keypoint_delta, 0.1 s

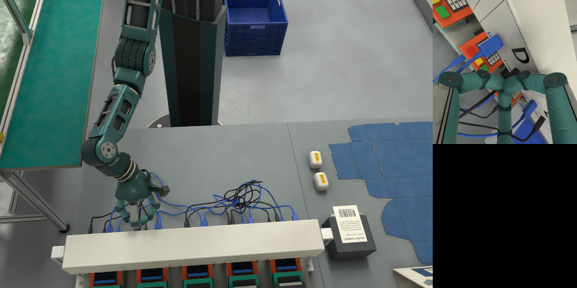R -167 912 301, 7 78 -62, -82 -31 -48, 1, tips 0 -10 138, 5 3 134, -9 5 137. Base. Camera 1086, 4 85 52, 100 -4 0

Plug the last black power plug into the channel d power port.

R500500503496499498503502502t500510493i494497495m512493490 B500500500
